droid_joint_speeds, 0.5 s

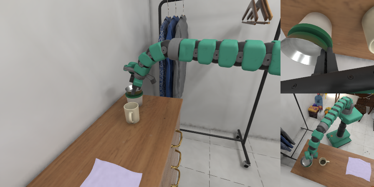R joints -20 28 -7 0 1 22 -31, 781 455 117, 38 26 -89, -86 45 -24, 3. Torso joints 333. Camera 31 692 484, 84 -32 -44, -39 -92 -8

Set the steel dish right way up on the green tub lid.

[0.00, 0.00, 0.00, 0.00, 0.00, 0.00, 0.00, 0.72, 0.000]
